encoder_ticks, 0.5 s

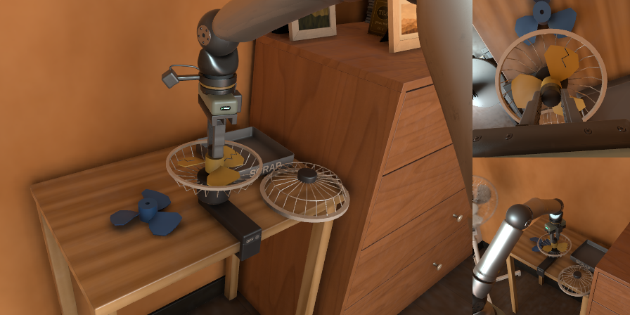R joints 18 35 23 87 -15 61 -62, 610 -18 145, 0 0 -100, 95 -33 0, 29. Torso joints 381. Camera 34 387 521, 68 -54 -49, -60 -80 6
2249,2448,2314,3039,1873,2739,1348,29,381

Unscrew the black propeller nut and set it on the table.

2363,2488,2491,3040,1751,2768,712,0,380
